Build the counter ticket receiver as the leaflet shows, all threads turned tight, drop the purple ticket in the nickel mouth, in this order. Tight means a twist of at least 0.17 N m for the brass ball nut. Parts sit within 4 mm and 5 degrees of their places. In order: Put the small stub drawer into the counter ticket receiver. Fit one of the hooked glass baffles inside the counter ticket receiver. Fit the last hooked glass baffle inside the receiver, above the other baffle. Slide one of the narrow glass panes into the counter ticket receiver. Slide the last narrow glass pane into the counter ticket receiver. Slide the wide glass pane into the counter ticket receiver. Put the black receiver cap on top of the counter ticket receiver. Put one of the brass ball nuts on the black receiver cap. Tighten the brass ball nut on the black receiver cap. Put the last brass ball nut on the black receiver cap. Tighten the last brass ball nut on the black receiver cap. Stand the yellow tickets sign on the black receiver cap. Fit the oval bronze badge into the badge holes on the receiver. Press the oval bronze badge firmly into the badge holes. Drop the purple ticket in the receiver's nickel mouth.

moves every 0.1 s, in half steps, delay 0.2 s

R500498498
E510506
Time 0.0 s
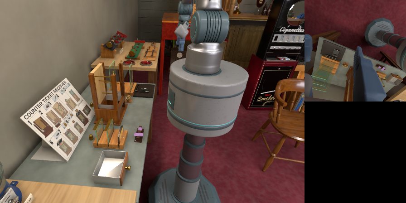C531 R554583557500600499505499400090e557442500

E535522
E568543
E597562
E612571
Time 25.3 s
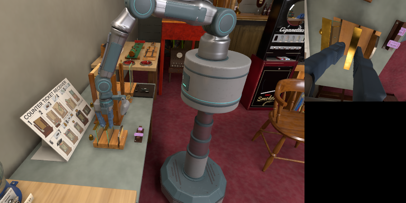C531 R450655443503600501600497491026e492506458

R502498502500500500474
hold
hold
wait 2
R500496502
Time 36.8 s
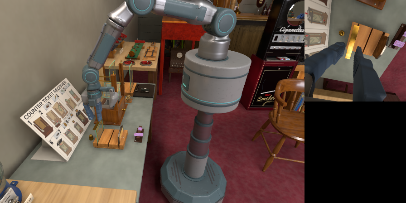C531 R436644443502600500600498491026e491504461

R500516504500500498500
R499536506
R499544506
R500538504500500500500
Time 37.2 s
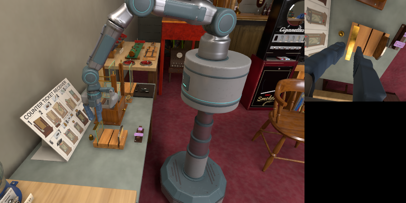C531 R436648443503600500600497491026e490508461

R500528502
R500516502
R500506502
hold
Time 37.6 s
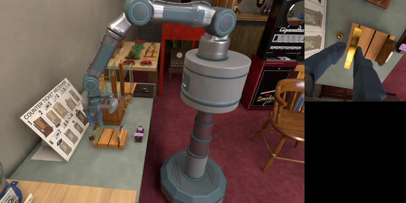C531 R435655444503600500600497491026e489514461

hold
hold
R502496502500500500474
hold
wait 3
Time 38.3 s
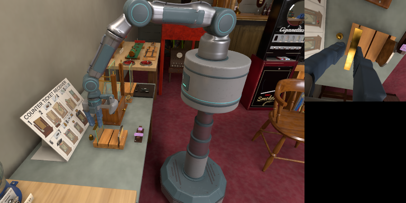C531 R435655444503600500600497491022e489515461

hold
hold
hold
R502482502
R502464502
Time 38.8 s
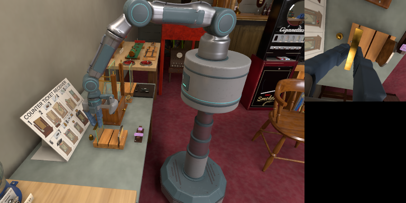C531 R435655444503600500600497491015e489515461

R504442504504500496500
R513426507507498491500
R531408513512494481500
R548398522520490472500
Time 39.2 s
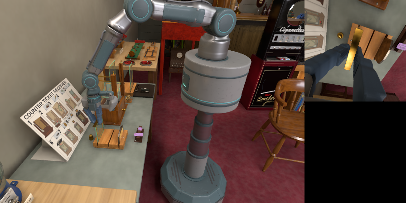C531 R436647444505600502600495491015e491506461

R558392528522490469500
R561392530523490467500
R562392533524490466500
R562392533524490466500
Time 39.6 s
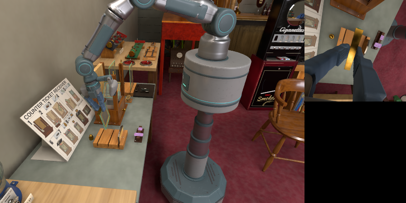C531 R446625449523596516597477496015e495493460

R558390535524488467500
R553388540523484468500
R542390552522478468500
R529394564522472467500
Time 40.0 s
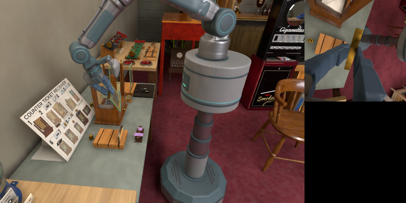C531 R458603456542584534590456499015e499484459

R507404580518458469500
R484418592512444470500
R462440597501432470500
R449464595493426470500
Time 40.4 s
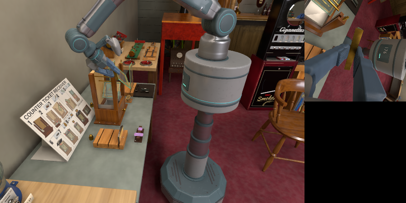C531 R461582470547568556576437514015e502478460

R446482583488430474500
R453496567489438478500
R461504553489444481500
R467508540488450481500
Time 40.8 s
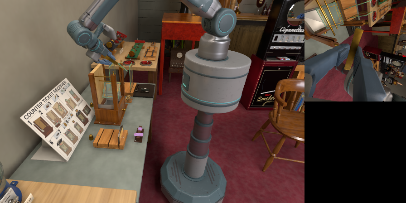C531 R450575488527565571546426550015e504472465

R471512531489454483500
R478520525492460486500
R489538515494474491500
R497552507497488496500
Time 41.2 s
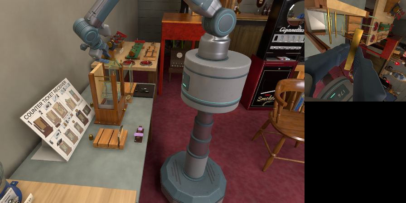C531 R443578496510568572514427567015e505469468

R502552502
R502538500
R502518500
hold
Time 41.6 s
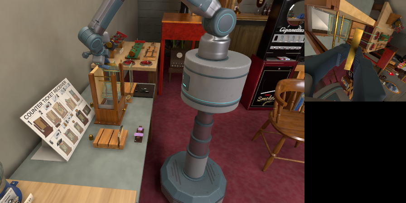C531 R442589497506569572506428569015e501475468

R504496502
hold
R500500500
R490512497
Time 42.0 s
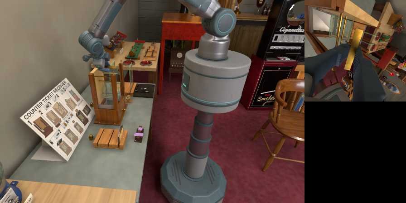C531 R442590497506569572506428569015e501475468

R481526494502500500500
R482536496
R490538497
R496536498
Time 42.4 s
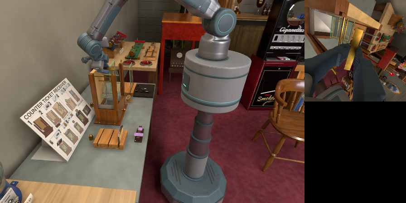C531 R439596496507569572506427568015e498482467

R500530498
R502522498
R502512496
R502506498
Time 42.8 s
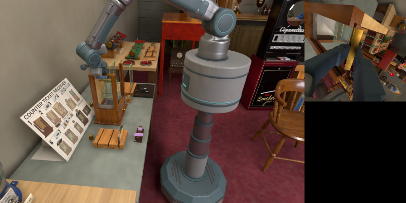C531 R438603495506569573506427568015e495487466

hold
hold
R502498502500500500510
R502498502500500500507
